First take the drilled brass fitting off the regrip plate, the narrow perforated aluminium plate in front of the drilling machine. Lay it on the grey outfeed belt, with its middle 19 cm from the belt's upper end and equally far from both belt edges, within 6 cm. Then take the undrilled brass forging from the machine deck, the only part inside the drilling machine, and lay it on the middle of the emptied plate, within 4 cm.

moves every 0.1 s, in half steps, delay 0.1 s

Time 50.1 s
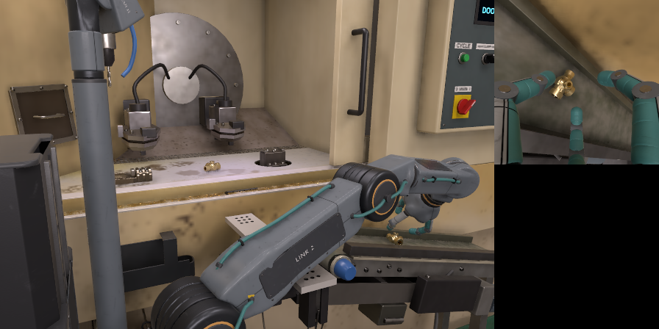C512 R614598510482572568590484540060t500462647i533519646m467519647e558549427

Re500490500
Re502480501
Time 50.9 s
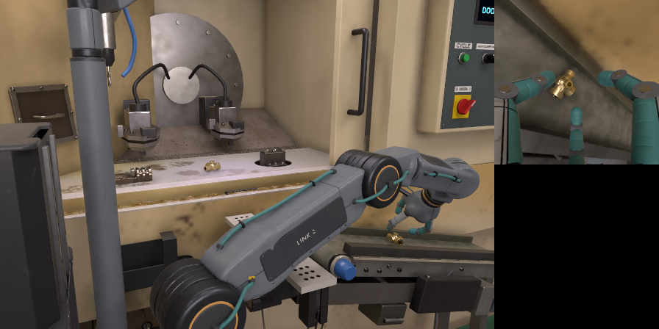C512 R614598510482572568590484541060t500462647i533519646m467519647e559540427

Re504474502
R499498497
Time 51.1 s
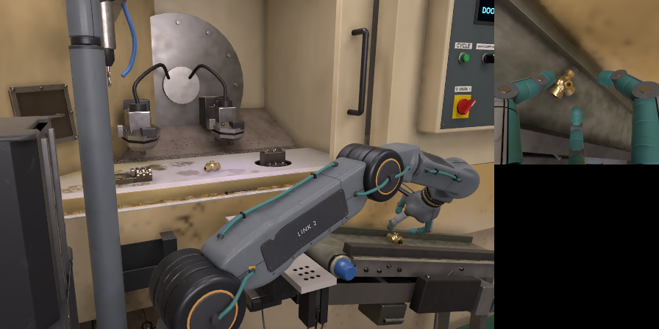C512 R614598509482572568590484541060t500462647i533519646m467519647e559537427

Re502486501
hold
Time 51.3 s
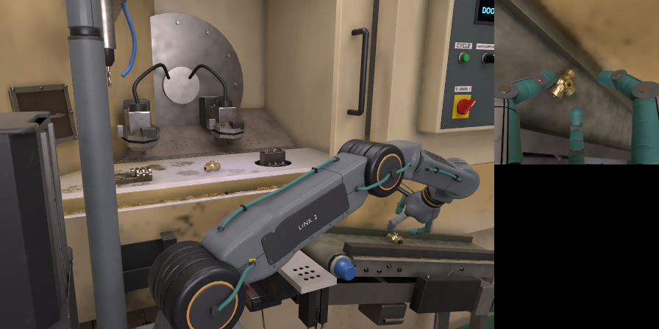C512 R614598509482572568590484540060t500462647i533519646m467519647e560536427

hold
hold
